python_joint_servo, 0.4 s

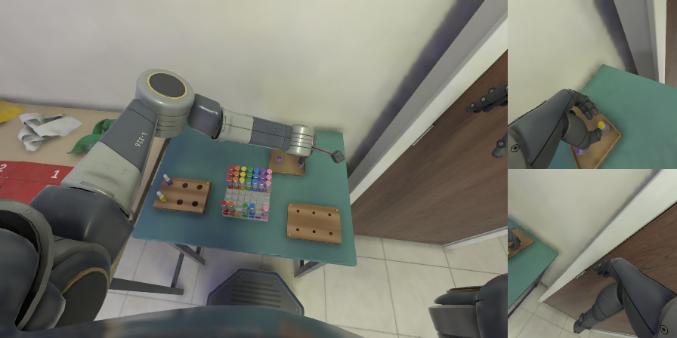R joints 82 75 -54 101 73 -91 8, 452 -421 1210, 0 0 -100, 100 0 0, 96, tips 15 -12 123, 21 106 124, 4 106 125, -13 107 122, -28 104 102. L joints -5 79 -115 65 -132 46 -102, 540 -112 925, 0 0 -100, -94 34 0, 25, tips 15 -27 124, 24 -67 125, 6 -66 125, -10 -40 66, -22 -39 60. Torso joints 702. Base. Head 7 59. Camera 102 5 1548, 51 6 -86, 12 -99 0
right.servo_j([1.424, 1.312, -0.941, 1.756, 1.274, -1.585, 0.147])
right.gripper.move(0.096)
right.move_thumb(0.015, -0.012, 0.123)
right.move_index(0.021, 0.106, 0.124)
right.move_middle(0.004, 0.106, 0.125)
right.move_ring(-0.013, 0.107, 0.122)
right.move_little(-0.028, 0.104, 0.102)
left.servo_j([-0.087, 1.373, -2.010, 1.139, -2.299, 0.809, -1.781])
left.gripper.move(0.025)
left.move_thumb(0.015, -0.027, 0.124)
left.move_index(0.024, -0.067, 0.125)
left.move_middle(0.006, -0.066, 0.125)
left.move_ring(-0.010, -0.040, 0.066)
left.move_little(-0.022, -0.039, 0.060)
torso.move(0.702)
base.move(0.000, 0.000, 0.000)
head.move(0.118, 1.028)

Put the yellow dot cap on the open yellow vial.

right.servo_j([1.423, 1.312, -0.941, 1.754, 1.275, -1.584, 0.146])
left.servo_j([-0.088, 1.365, -2.014, 1.134, -2.312, 0.804, -1.771])
left.move_ring(-0.010, -0.040, 0.065)
left.move_little(-0.021, -0.039, 0.060)
